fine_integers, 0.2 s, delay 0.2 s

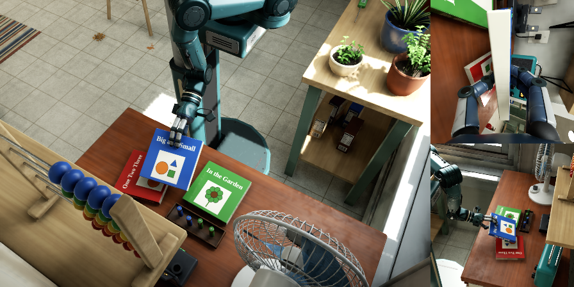R 102 -400 97, 20 -89 -40, 9 -39 92, 12, tips 0 -12 120, 10 15 123, -10 15 123. Camera 511 -812 927, -31 47 -83, 85 52 -3
10168,-40028,9693,19728,2168,1429,1184,0,-1166,11966,967,1461,12313,-967,1453,12328

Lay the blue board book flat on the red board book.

3111,-41824,9544,19721,2515,1692,7,0,834,10966,967,-926,11024,-967,-936,11038
